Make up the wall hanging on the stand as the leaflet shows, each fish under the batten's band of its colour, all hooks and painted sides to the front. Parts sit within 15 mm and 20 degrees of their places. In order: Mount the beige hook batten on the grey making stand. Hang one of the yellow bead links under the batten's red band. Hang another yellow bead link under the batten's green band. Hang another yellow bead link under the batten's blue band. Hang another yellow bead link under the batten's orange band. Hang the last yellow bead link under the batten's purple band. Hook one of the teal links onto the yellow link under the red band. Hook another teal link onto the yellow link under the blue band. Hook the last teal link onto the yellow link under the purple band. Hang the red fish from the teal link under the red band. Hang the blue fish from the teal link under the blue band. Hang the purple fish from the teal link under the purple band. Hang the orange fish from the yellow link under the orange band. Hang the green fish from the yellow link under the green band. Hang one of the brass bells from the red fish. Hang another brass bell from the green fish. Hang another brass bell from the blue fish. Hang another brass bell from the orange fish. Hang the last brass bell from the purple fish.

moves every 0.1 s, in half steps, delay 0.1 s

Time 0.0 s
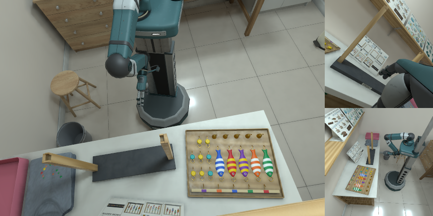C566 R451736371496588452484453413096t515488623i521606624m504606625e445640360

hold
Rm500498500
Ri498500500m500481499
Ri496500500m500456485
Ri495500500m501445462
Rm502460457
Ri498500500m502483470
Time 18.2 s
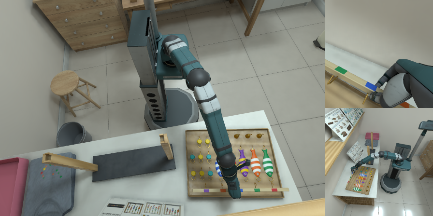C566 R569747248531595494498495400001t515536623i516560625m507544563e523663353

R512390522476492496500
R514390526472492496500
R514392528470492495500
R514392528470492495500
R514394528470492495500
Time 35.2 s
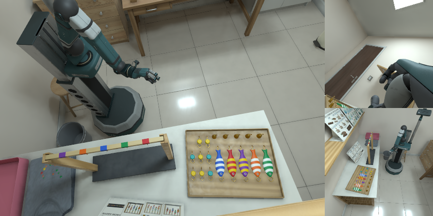C566 R476707383575557465550418473020t517522607i517571608m506543574e389619420

R514540604508478520500
R510540604508478520500
R506540604506478520500
R502540604506478520500
R496540604506478522500
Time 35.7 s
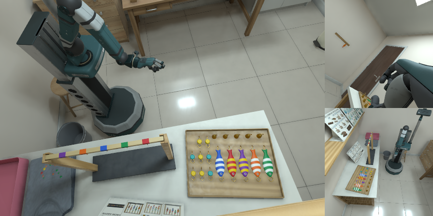C566 R479717407569570481567428479020t517522607i517571608m506543575e391619428

R492540606504476522500
R488540604502476522500
R484540600502478520500
R482538590502480520500
R483532576502482518500
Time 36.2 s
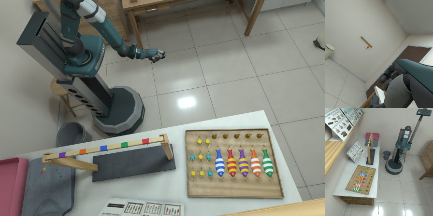C566 R476729436555583497583445494020t517522607i517571608m506543575e392618437

R485524560500486514500
R489518546500490508500
R494510526500494504500
hold
hold
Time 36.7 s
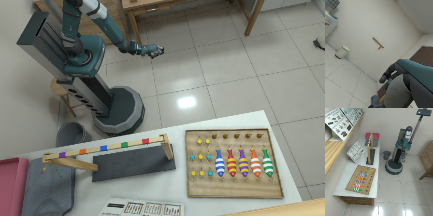C566 R473735448548588502588452502020t517522607i517571608m506543575e393619441

hold
B500500499
B501500495
B503500487
B506500477
B508500467
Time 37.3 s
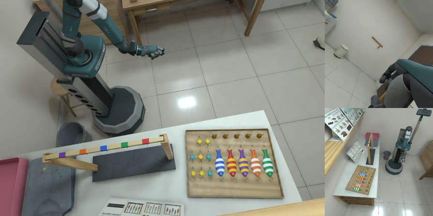C566 R474734445548588501588452500020t517522607i517571608m506543575e394619441

B510500459
R500500498 B512499451
B514499443
B515499438
B517499432
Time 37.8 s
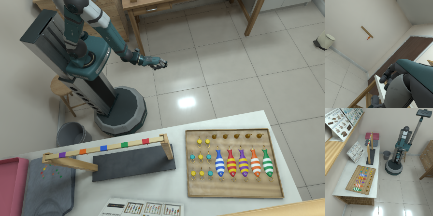C566 R478735419547588493587452484020t517522607i517571608m506543575e398619430

B518499426
R500500498 B520499421
B520498419
B521498417
R500500498502500500500 B520498418
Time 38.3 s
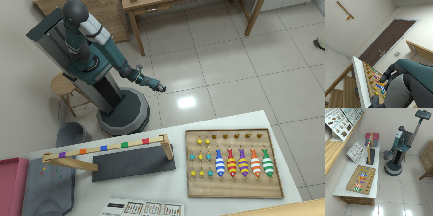C566 R476735376543588480578452460020t517522607i517571608m506543575e402619411

B520498419
R498500500500500500500 B520498419
R498500500 B520498422
B519498425
B517499431
